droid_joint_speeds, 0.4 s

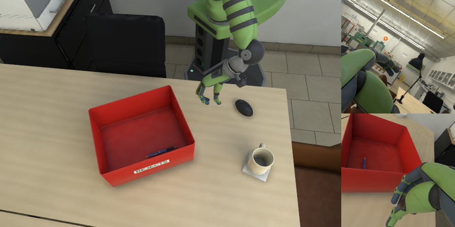R joints 27 20 0 105 123 -68 -36, 465 -598 202, 11 -2 -99, -71 -70 -6, 28, tips 15 19 147, 23 61 143, 6 62 143. L joints 2 20 -10 137 -69 -73 76, 515 84 371, 5 -98 -18, -92 2 -40, 118, tips 15 27 141, 23 -110 144, 6 -110 144. Torso joints 460. Camera 837 -1009 978, -46 27 -84, 58 81 -6

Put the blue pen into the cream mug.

[0.38, 0.29, -0.03, -0.76, 0.31, -0.25, -0.22, 0.76, -0.002, 0.000, 0.000, 0.002, 0.002, 0.002, 0.000, 0.003, 0.002, 0.00, 0.00, 0.00, 0.00, 0.00, 0.00, 0.00, 0.00, 0.000, 0.000, 0.000, 0.000, 0.000, 0.000, 0.000, 0.000, 0.000, 0.001]
